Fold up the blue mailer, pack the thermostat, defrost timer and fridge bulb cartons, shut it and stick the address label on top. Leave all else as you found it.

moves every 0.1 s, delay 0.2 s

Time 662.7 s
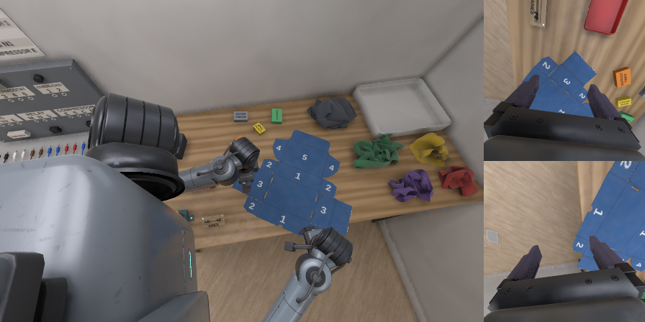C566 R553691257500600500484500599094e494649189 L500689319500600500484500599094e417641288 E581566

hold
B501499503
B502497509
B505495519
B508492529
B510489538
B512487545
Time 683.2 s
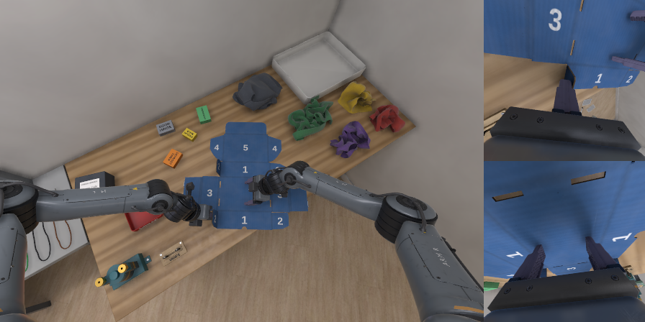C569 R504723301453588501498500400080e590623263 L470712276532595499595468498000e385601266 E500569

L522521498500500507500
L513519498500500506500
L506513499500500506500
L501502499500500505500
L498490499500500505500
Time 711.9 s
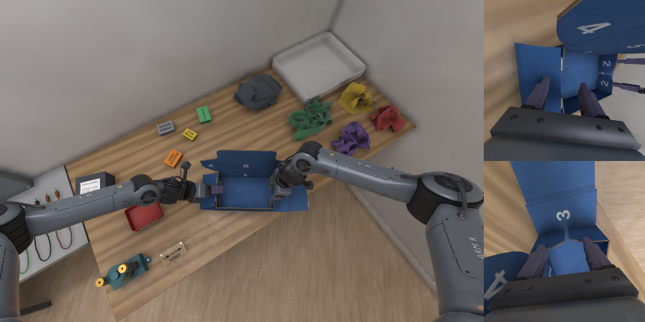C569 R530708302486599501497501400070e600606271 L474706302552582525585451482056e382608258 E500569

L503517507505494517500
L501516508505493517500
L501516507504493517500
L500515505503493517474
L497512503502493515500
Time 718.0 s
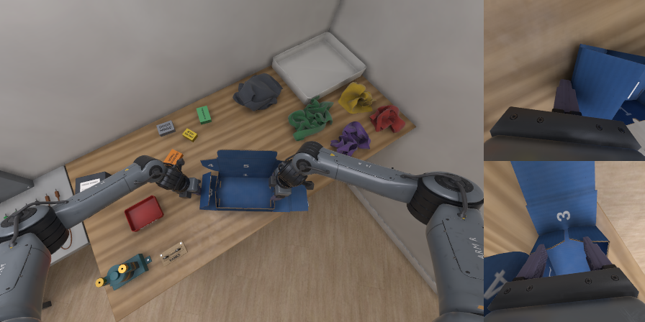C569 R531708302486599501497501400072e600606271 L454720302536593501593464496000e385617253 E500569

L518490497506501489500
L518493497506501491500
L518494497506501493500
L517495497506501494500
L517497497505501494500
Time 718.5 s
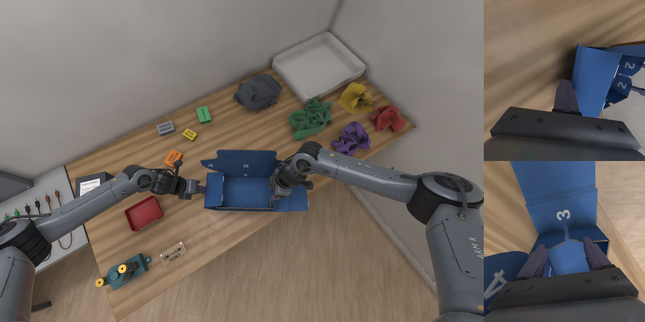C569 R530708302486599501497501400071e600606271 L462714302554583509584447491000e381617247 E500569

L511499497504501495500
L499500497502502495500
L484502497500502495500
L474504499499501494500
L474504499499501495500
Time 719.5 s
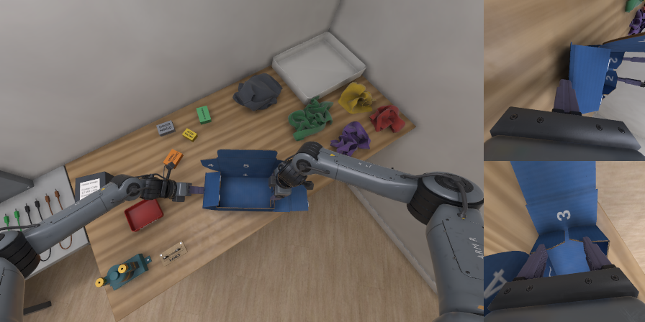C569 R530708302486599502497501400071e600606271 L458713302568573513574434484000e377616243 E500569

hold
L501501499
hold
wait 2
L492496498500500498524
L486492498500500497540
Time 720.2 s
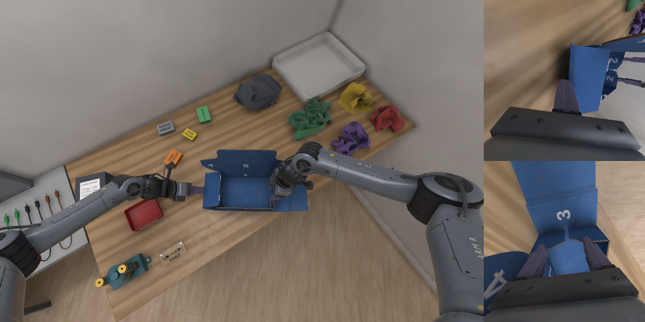C569 R530708302486599502497501400071e600606271 L458713302567573513574434484000e378617243 E500569

L485493498500501497540
L493496498500501497540
L503500498499500498540
L512502498499500498540
L520503498500501498536
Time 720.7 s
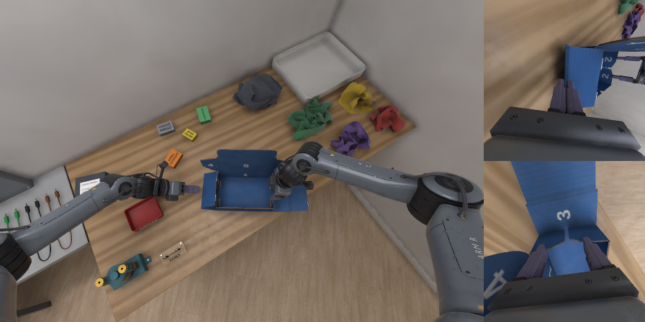C569 R530708302486599502497501400071e600606271 L454710302571569512570431483020e375615241 E500569

L523502497
L523499497501500501500
L520496497502499503500
L517495497503498505500
L515494497504498507500
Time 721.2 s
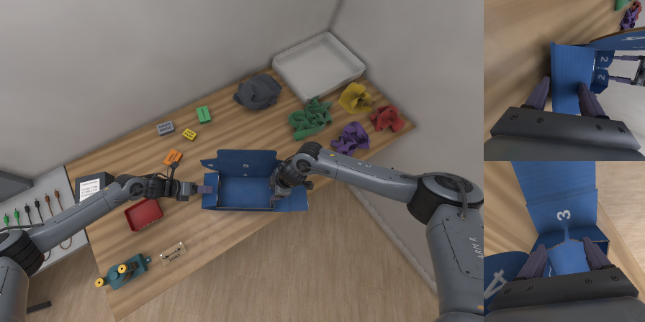C569 R530708302486599502497501400071e600606271 L465710302571569513570431482057e379618243 E500569

L515495498504498510500
L516498498505497511500
L517501499505496513500
L515505500504495516500
L511509504505494517500
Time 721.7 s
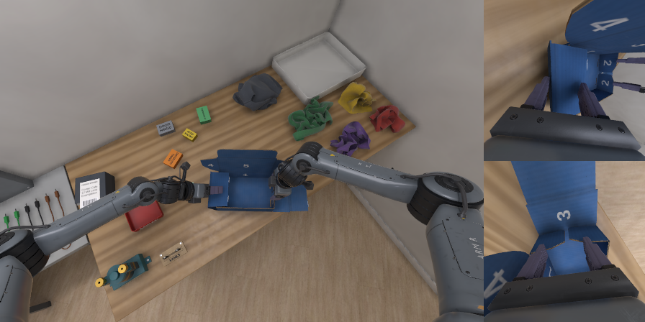C569 R530708302486599502497501400071e600606271 L474708302555580523583448481057e381619244 E500569

L507514505505494517500
L504516507505494516500
L502518508505493517500
L500519507504493518497
L499517506503493518473
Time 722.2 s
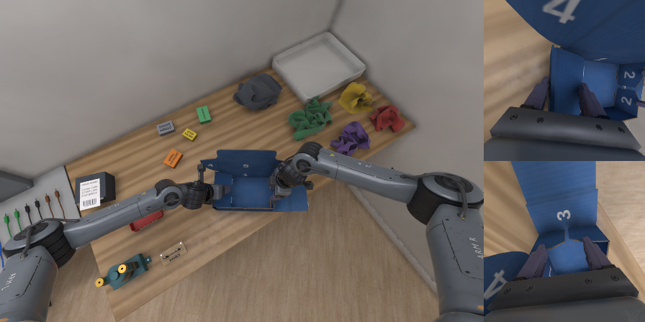C569 R530708302486599502497501400070e600607271 L478714305525590536597478488057e392626249 E500569

L495513503502493516500
L493508500501494513460
L491506498500495510460
L491505498500497507468
L493504498500498504500
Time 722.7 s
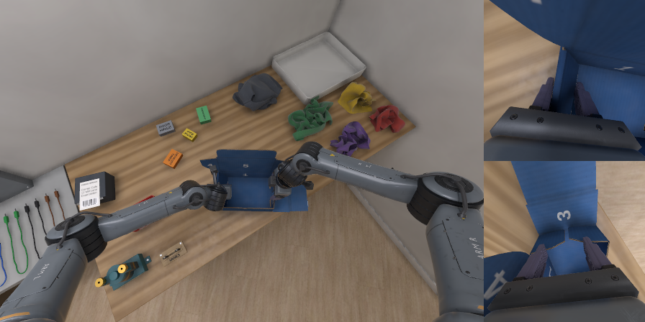C569 R530708302486599502497501400071e600606271 L476719308497591541600504499032e404631253 E500569

L491505498500498505490
L491505498499498505490
L492505498499499506490
L493505498499499507490
L493505498500498506490
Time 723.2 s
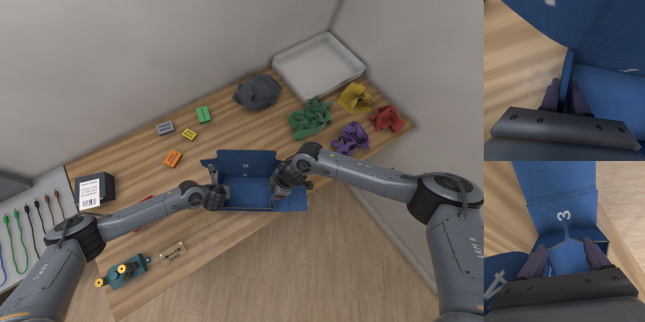C569 R530708302486599502497501400071e599607271 L475719308497591541600503500025e403630252 E500569

L493505498500498505490
L494505498499499505490
L494505498499499506490
L494505498499499505490
L495505498499498505490
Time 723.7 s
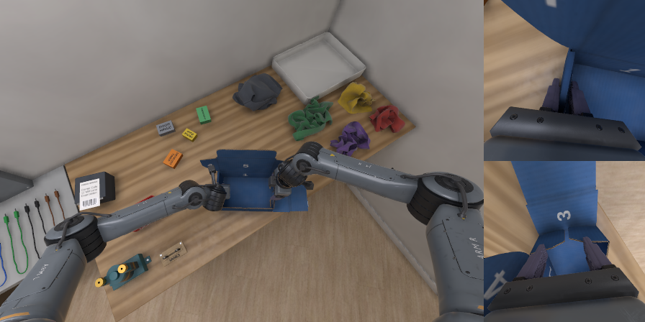C569 R531708302486599502497501400071e600606271 L474719308497591541600503500022e403630253 E500569

L495505498499498506490
L496505498499499505490
L496505498499499505490
hold
hold
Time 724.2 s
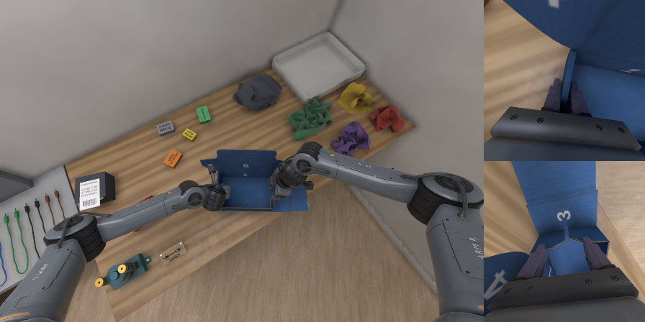C569 R531708302486599502497501400071e600606271 L474719308497591541600504500019e403630253 E500569

L497508498499499503491
L498511498499500501492
L499514498499501499492
L499516497499501499492
L498517497499500500500
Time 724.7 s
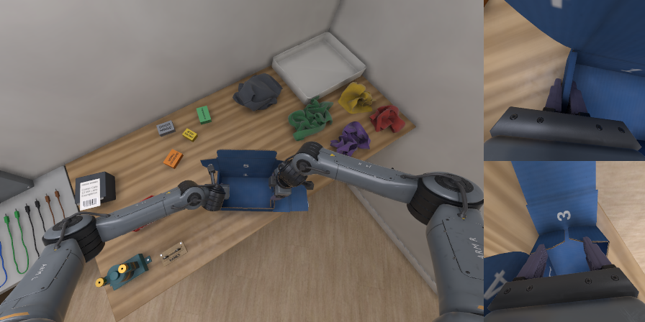C569 R531708302486599502497501400071e600606271 L474720308499591541600502498016e402630253 E500569

L498518497500500500500
hold
L498516496499501500500
hold
L498515496499500501500
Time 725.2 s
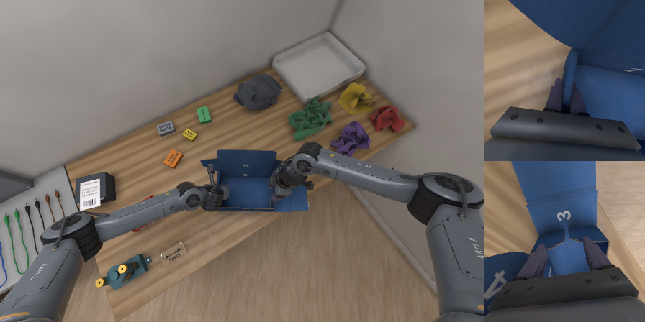C569 R531708302486599502497501400071e600607271 L474721308502591541600499497014e401629253 E500569

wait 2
L498511496499499503500
L498506496499499504500
L497502496499498506500
L496499496499497508500
L496498496
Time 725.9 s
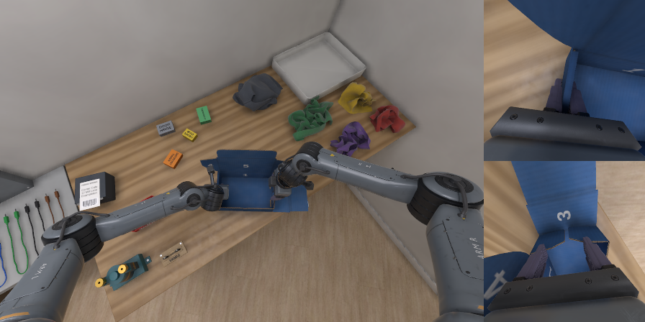C569 R531708302486599502497501400070e600606271 L474721308500591541600501498014e402630253 E500569

L496500497
R500512494498500500500 L496502497
hold
hold
hold
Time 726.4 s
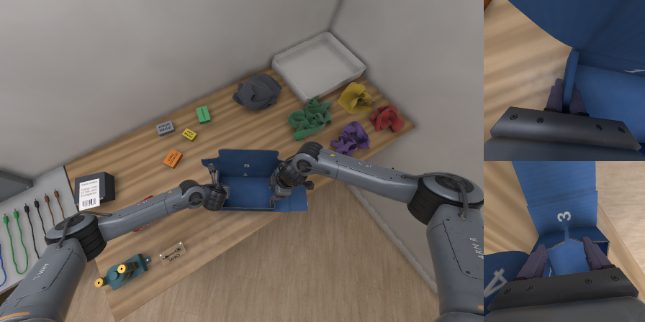C569 R531708302486599502497501400071e600606271 L474720308496591541600505499014e403630253 E500569

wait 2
L498505497499499501500
L498509498499500500500
L499510498499500499500
L500509498499500499500e501498503
L500512497499501499500
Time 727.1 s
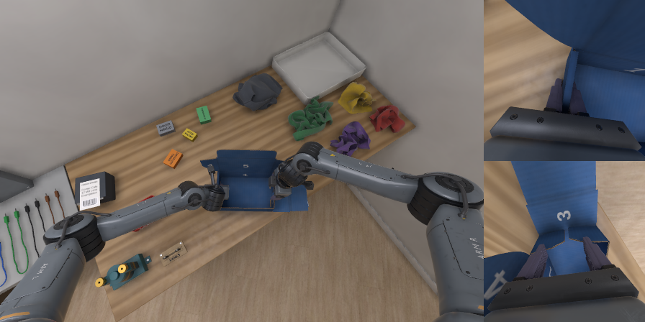C569 R531708302486599502497501400071e600606271 L474721308499591541600502498014e403630253 E500569

L500514497499501499500
L500514497
hold
hold
R505501493498497499500
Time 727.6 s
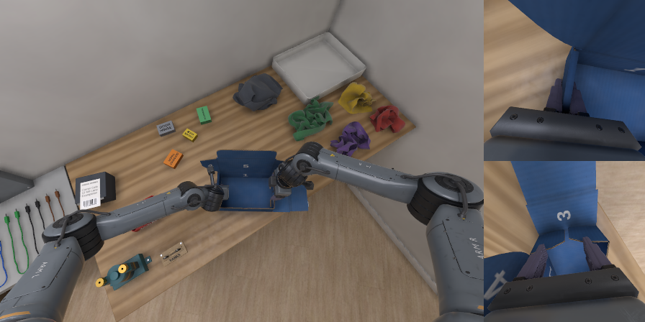C569 R531708302486599502497501400070e600607271 L474722308500591541600501498014e402629254 E500569

R509491493499493499493
R514489495502486502500
R520492498506480505475
R533500492508474506500
R543505489510469508475
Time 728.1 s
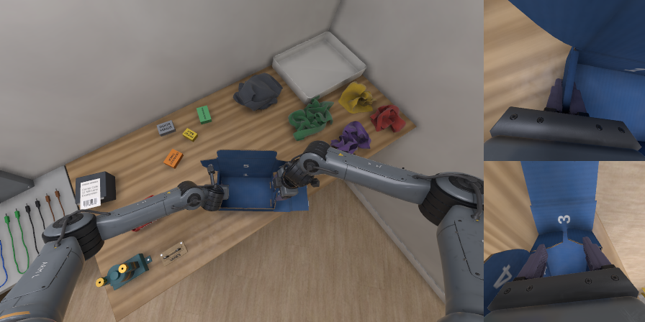C569 R536704301483598502517505402055e607603268 L474722308501591541600500498013e402629254 E500569

R553508485511467509500
R557510483511467509481
R555512483511466509500e530484467
R550514484512466510484e520487477
R538515487512467510500e511495485
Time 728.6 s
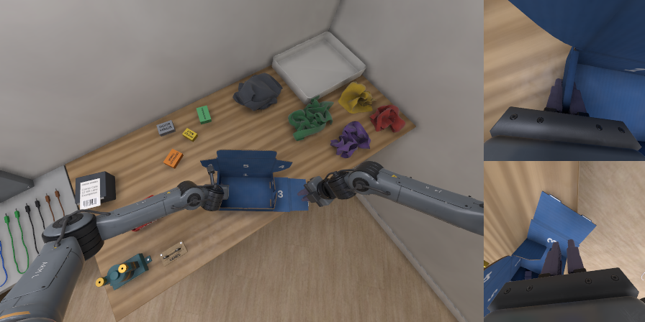C569 R561708294467594505563527427014e626596252 L474722308501591541600500498013e402629254 E500569

R525516489512469510500e503503493
R513519491513474511500
R507522493512480512500
R503523494510485512500
R502520496509488510500
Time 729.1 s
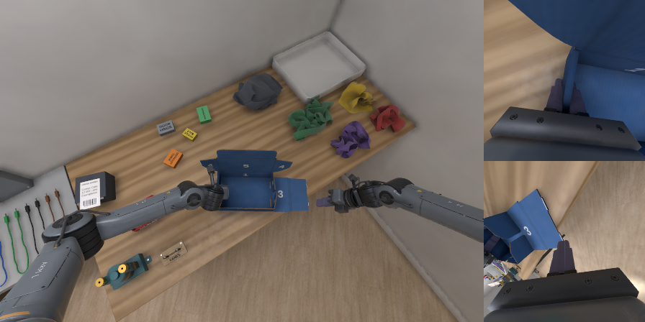C569 R576718288444583502582555483000e630596245 L474722308501591541600500498013e402629254 E500569

R502512497506493505500
hold
R501500499500500500500
hold
hold
R493509500
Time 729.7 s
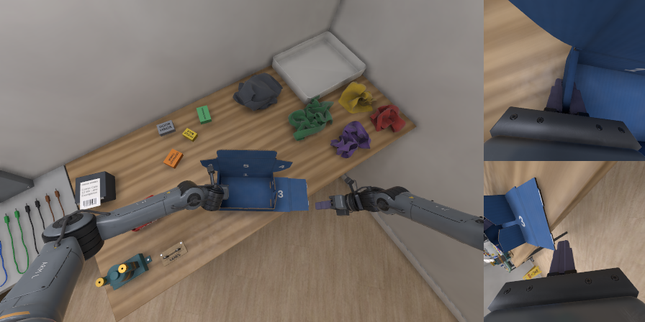C569 R577724287436577502577564498000e627602246 L474722308501591541600500498013e402629254 E500569

R486518500
R483520499
R486516499
R489507499
R492497500
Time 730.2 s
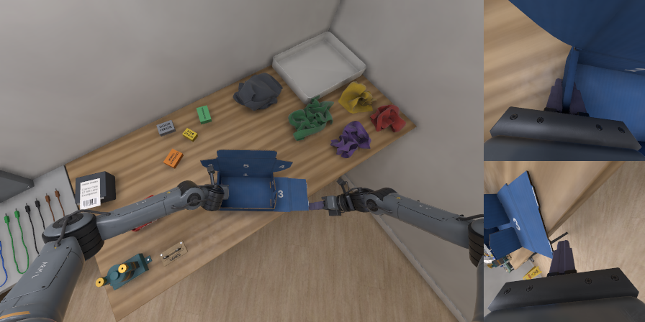C569 R570731287436577502577564498000e621608249 L474722308501591541600500498013e402629254 E500569

R497486500
R498479500
R496475503
R492472506
R487471509501500502500
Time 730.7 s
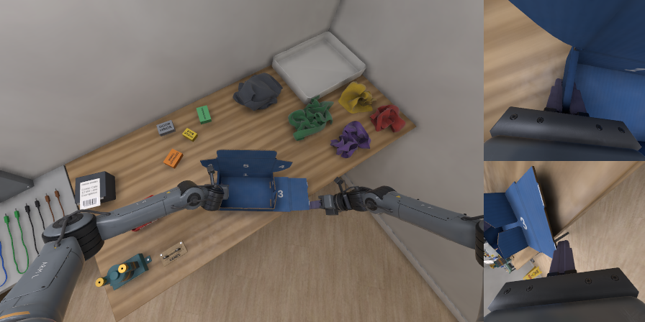C569 R568725288437577502577563498000e624605248 L474722308501591540600500498013e402629254 E500569

R483472511502500504510
R482474511503500504507
R481476512504500503520
R479480512507500502500e502492502
R477483511509500501530
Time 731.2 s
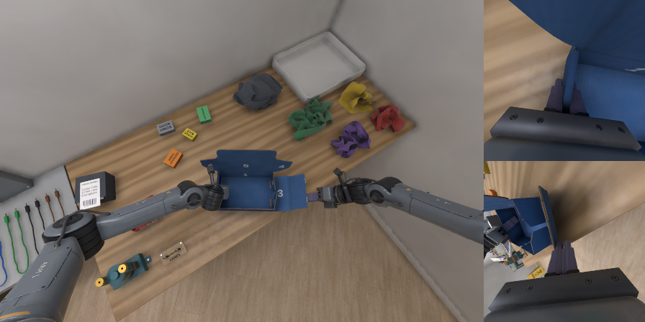C569 R559708294433574506574567501010e629597247 L474722308501592540600500498013e402629254 E500569

R474488510509500500500
R469493509509500500538
R468497505509501498500
R467502503509501495500
R466508501507502492500
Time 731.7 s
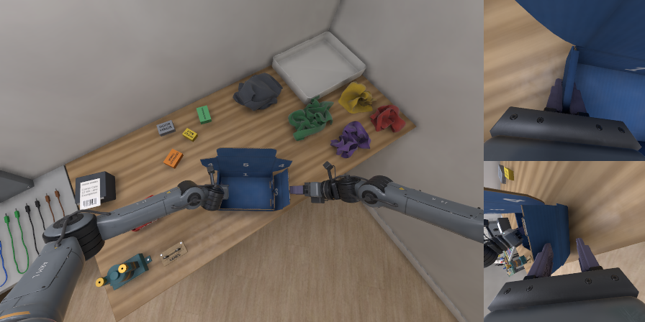C569 R546702299433572517574566511054e628596248 L474722308500592540600500498013e403629254 E500569

R466512500505503490500
R474515500504504486500
R482515502504505484500
R489516504503506483500
R495517506503506482500
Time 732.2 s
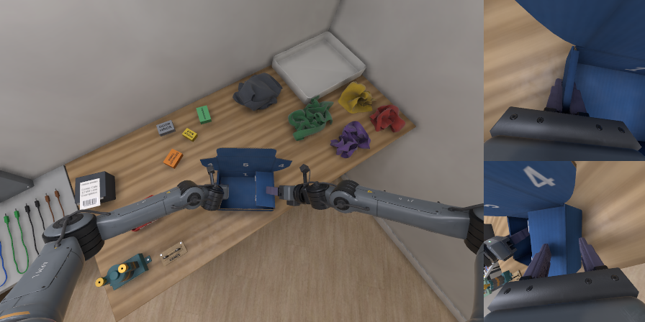C569 R529707301449581529586549513056e620603255 L474722308500592540600500498013e403629254 E500569

R499516508504507482500
R501516509504507482500e470511518
R501516507503507482500
R501514506502507483474
R504511502501507484500
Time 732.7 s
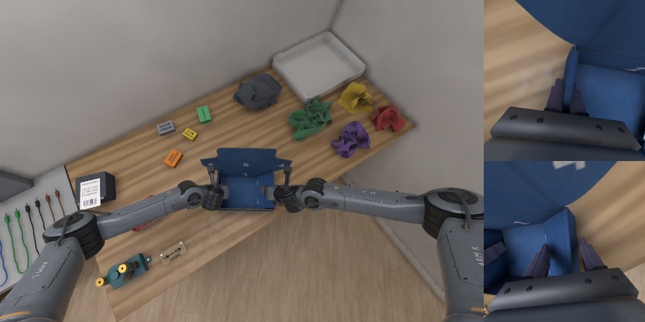C569 R526715305481590539598518504057e606610264 L474722308501592540600500498013e403629254 E500569

R507508500500506486460
R510506499499505489460
R511505499499503492462
R508503499500502496500
R510504499500501496490
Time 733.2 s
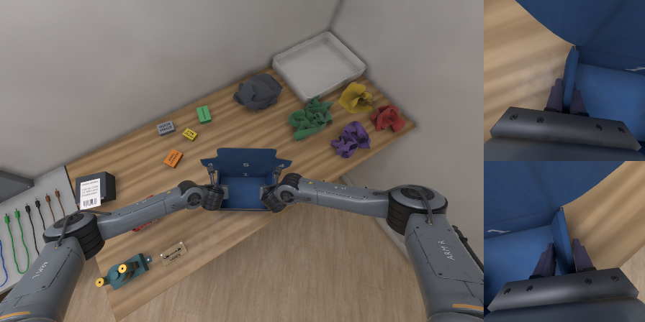C569 R529719306507591541600495494033e592617267 L474723308501592540600500498013e403629254 E500569

R509504499499501495490
R505504499499502495490
R502504499499502496492
R501504499500502497492
R500501499500501499478
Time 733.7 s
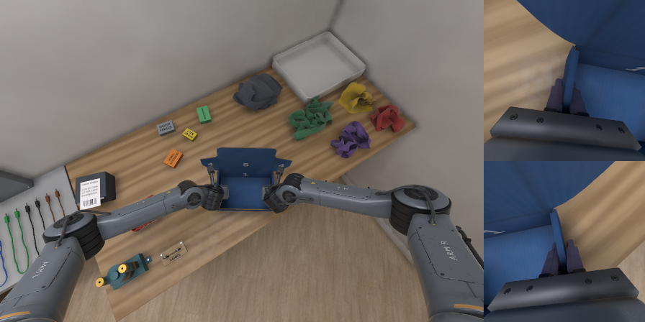C569 R531720306509591541600493494022e594617267 L474723308500592540600500498013e403629254 E500569

hold
hold
hold
hold
hold
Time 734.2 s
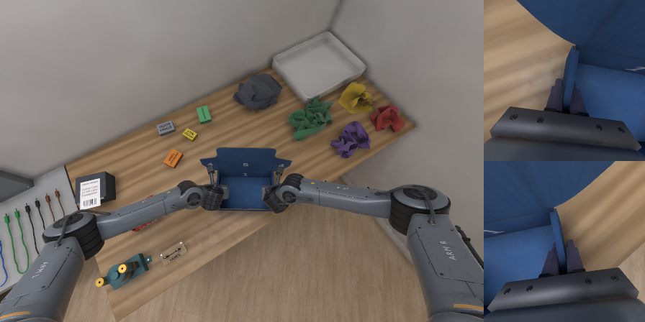C569 R531720306508591541600494495015e594617267 L474723308501592540600500498013e403629254 E500569

R501505499500502499500
R501508499500501501500
R501510499500501501500
R501512499500501501500
R502515499500501501500
R502517499500500500500
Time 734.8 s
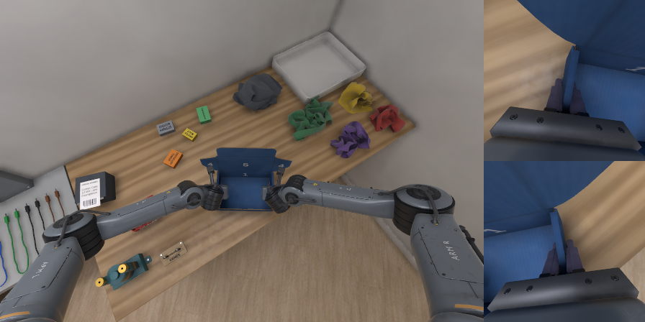C569 R530720306503591541600498497014e595616267 L474723308501592540600500498013e403629254 E500569

R502517499499500500500
L500510497
R502513498
hold
hold
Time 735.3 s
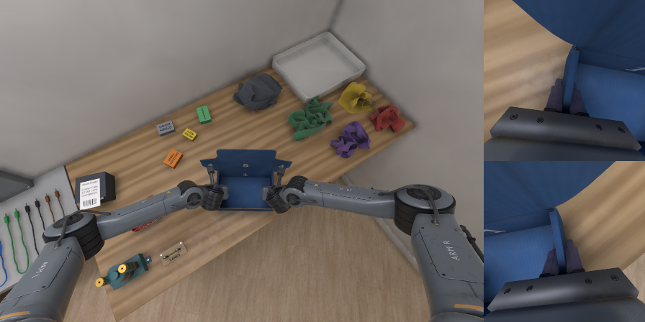C569 R530722307502591541600500497014e595615267 L474723308501592540600500498013e403629254 E500569

R502508498500501500533 L500505497501500500533
R502503498 L500500497
R502500497 L500497496
R502495495 L500492495
R500489495 L501487496
R500484495 L501482496
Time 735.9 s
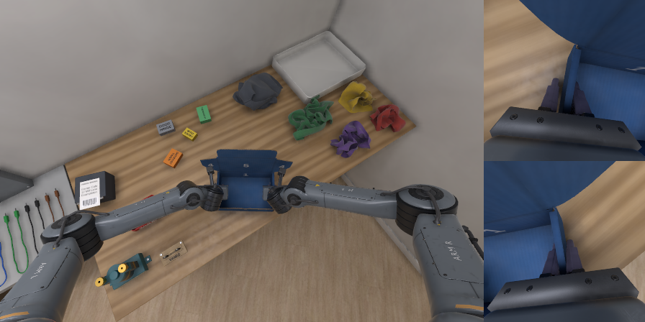C569 R531720305502591541600500497023e597615267 L473721306501592540600500498039e401629253 E500569

R500475494 L501474494
R500467492 L500465493
R499464492 L500464493
R501466491499501500500 L497468493499500500500
R513472489496505500500e509494498 L484476495498499500500
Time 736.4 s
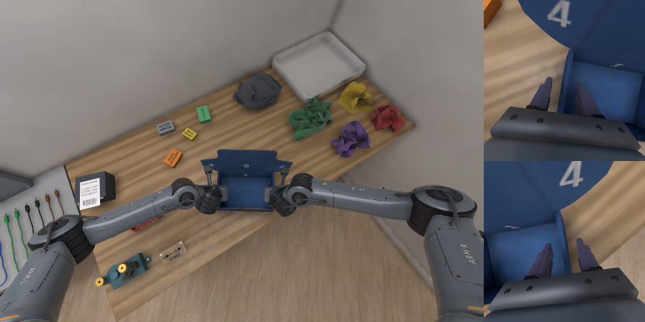C569 R530705302502591541600500496047e602612265 L474705303501591541600500498046e397629250 E500569

R523479488492509501500 L469485497498496500500
R526487488491511501500 L454493497495492499500
R524493489491511501500 L444498496493489499500
R513497493494507501500 L438499501491487499500
R504500499 L440497508491486499500
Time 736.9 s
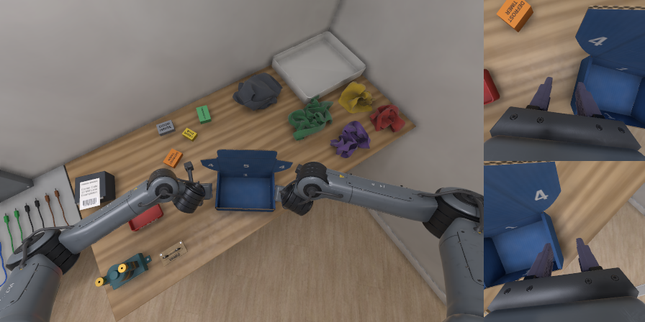C569 R541695295505596529598501481047e609608263 L454697301498594534600499508046e387626242 E500569

L447495514492488500500
R500501500 L456496516494490500500e487481508
L468496515496493499500e488480509
L477496512497496500500e492487506
L488499506e497495503
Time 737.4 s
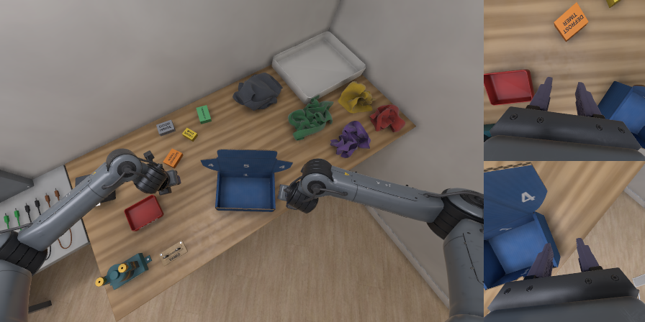C569 R542694295505596527598501479047e609608263 L429695306494598521596500528046e379619243 E500569

hold
L500501500500500500500
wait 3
L501500500
R499501501 L501500501
hold
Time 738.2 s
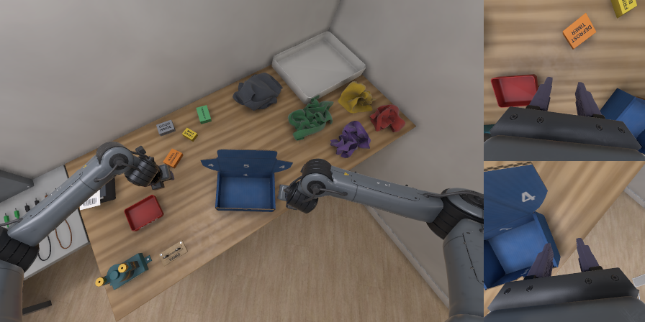C569 R542694295505596527598501479047e609608263 L425695309494598519595500530046e377615244 E500569

hold
hold
hold
B504496500
B511489499
B520482498
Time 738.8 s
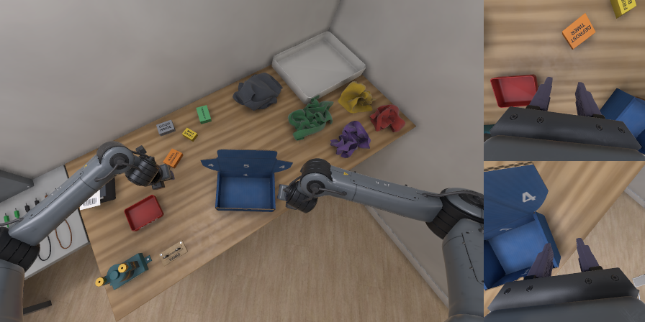C569 R542695295505596527598501479047e609608263 L425694309494598519595500530046e378615245 E500569

B528475498
B534468498
B539463497
B543460497
B546457497
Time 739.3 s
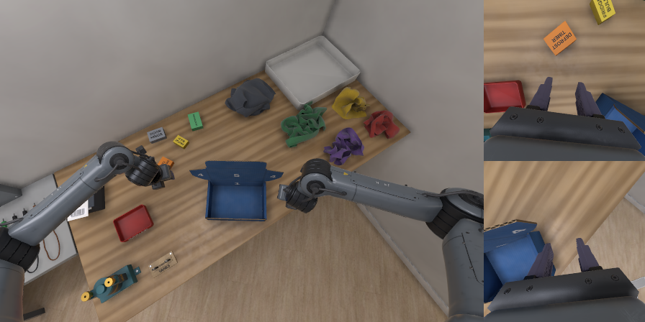C569 R542695295505596527598501479047e611608265 L425694309494598519595500530046e380615247 E500569

B548456497
B548456496
B546457496
B543460497
B539463498
